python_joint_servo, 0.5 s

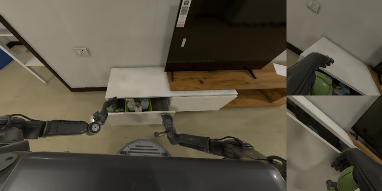R joints 21 34 -87 82 -49 -53 117, 395 -152 352, 39 3 -92, 92 6 39, 34, tips 15 23 124, 21 71 125, 4 71 125, -13 72 122, -28 74 109. L joints 43 58 -108 105 118 54 28, 427 192 539, 54 -77 -35, -82 -57 0, 96, tips 15 10 123, 21 -104 125, 4 -105 125, -12 -105 122, -28 -103 103. Torso joints 180. Base. Camera 91 3 1138, 57 2 -82, 4 -100 0
right.servo_j([0.361, 0.601, -1.525, 1.432, -0.861, -0.934, 2.050])
right.gripper.move(0.034)
right.move_thumb(0.015, 0.023, 0.124)
right.move_index(0.021, 0.071, 0.125)
right.move_middle(0.004, 0.071, 0.125)
right.move_ring(-0.013, 0.072, 0.122)
right.move_little(-0.028, 0.074, 0.109)
left.servo_j([0.754, 1.019, -1.884, 1.841, 2.052, 0.949, 0.493])
left.gripper.move(0.096)
left.move_thumb(0.015, 0.010, 0.123)
left.move_index(0.021, -0.104, 0.125)
left.move_middle(0.004, -0.105, 0.125)
left.move_ring(-0.012, -0.105, 0.122)
left.move_little(-0.028, -0.103, 0.103)
torso.move(0.180)
base.move(0.000, 0.000, 0.000)

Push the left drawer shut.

right.servo_j([0.463, 0.481, -1.503, 1.179, -0.925, -0.820, 2.156])
right.gripper.move(0.036)
right.move_thumb(0.015, 0.022, 0.124)
right.move_index(0.021, 0.072, 0.125)
right.move_middle(0.003, 0.074, 0.125)
left.servo_j([0.753, 1.018, -1.884, 1.839, 2.051, 0.949, 0.495])
left.move_index(0.022, -0.105, 0.125)
